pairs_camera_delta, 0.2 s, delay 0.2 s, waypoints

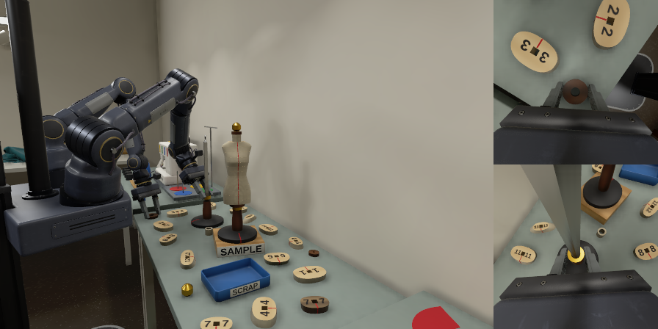R -160 119 1163, 53 81 -23, -56 13 -82, 31. L -394 206 1236, 29 96 -3, -55 14 -82, 49. Base. Camera 429, 0 -99 -17

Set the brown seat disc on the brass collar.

R: position x=+0 y=+11 z=+2 rotation rx=-0.2 ry=+0.0 rz=-0.6 grip=-2 | L: position x=+0 y=+0 z=+0 rotation rx=+0.3 ry=-0.4 rz=-0.1 grip=-2 | base forward=+0 left=+0 turn_left=+0.0
